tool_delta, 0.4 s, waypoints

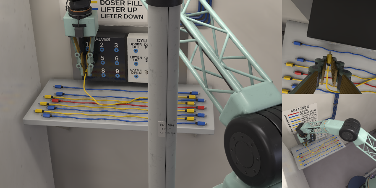R -233 746 1600, 1 100 7, 100 0 -6, 13. Camera 856, -1 48 88, 100 1 0

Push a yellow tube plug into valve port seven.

R506501535500502506487
